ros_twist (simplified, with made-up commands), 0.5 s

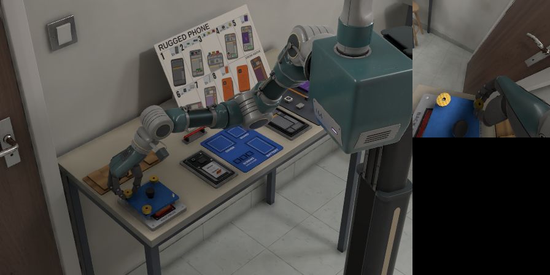R 549 -258 58, -1 -1 -100, 100 3 -1, 18, tips 15 29 124, 24 62 126, 6 63 126, -10 43 56, -22 42 51. Base. Camera 743 1048 1205, -25 -76 -60, -94 33 -2

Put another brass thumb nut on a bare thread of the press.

twist: {linear: {x: -0.001, y: 0.000, z: -0.004}, angular: {x: 0.00, y: -0.01, z: 0.47}}
gripper: {position: 0.023}
thumb: {thumb_x: -0.003, thumb_y: -0.028, thumb_z: 0.006}
index: {index_x: 0.002, index_y: 0.020, index_z: 0.006}
middle: {middle_x: 0.000, middle_y: 0.015, middle_z: 0.005}
ring: {ring_x: 0.000, ring_y: 0.000, ring_z: 0.000}
little: {little_x: 0.000, little_y: 0.000, little_z: 0.000}
cmd_vel: {linear: {x: 0.000, y: 0.000}, angular: {z: 0.000}}
